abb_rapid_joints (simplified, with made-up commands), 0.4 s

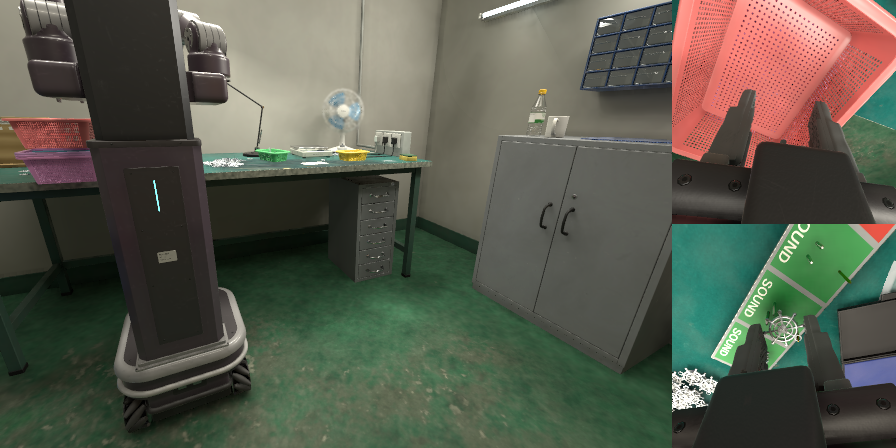R joints -19 66 16 66 0 32 -115, 511 -32 799, -1 -1 -100, 72 70 -1, 36. L joints 12 26 -13 145 0 22 -1, 326 245 1014, -1 0 -100, 19 -98 0, 50. Torso joints 764. Base. Camera -1108 -65 963, 84 -43 -32, -45 -89 2
T_ROB_R: MoveAbsJ [-19.2,66.4,16.4,65.9,-0.4,31.8,-114.5], v10, fine, tool0;
T_ROB_R: g_MoveTo 36.0;
T_ROB_L: MoveAbsJ [12.0,25.9,-12.7,145.2,0.1,21.8,-1.1], v10, fine, tool0;
T_ROB_L: g_MoveTo 50.4;
Set_torso [764.3];
Set_base [0.0,0.0,0.0];

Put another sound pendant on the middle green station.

T_ROB_R: MoveAbsJ [-19.3,67.9,16.4,64.8,-0.4,31.3,-114.5], v30, fine, tool0;
T_ROB_R: g_MoveTo 31.1;
Set_base [-0.1,-0.2,0.0];
